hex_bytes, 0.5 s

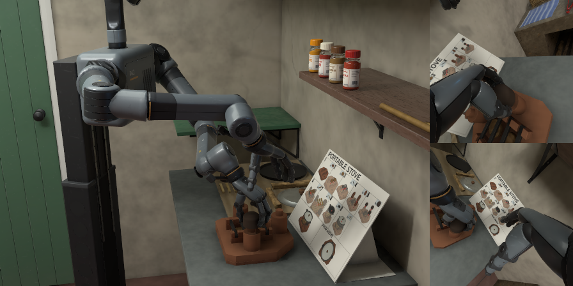R 130 531 1296, 0 100 0, 79 0 61, 96, tips 17 -13 122, 29 106 123, 6 107 125, -18 107 121. L 96 712 1425, 2 100 0, -89 1 46, 47, tips 17 -14 124, 26 -78 125, 6 -78 125, -14 -43 56. Base. Camera 845, -1 31 95, 100 3 0

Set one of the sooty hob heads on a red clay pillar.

8008008008008008000008008008008008008008008008008008008008037FB88E800800800AA57F080D801800800800800800800800800800800800800
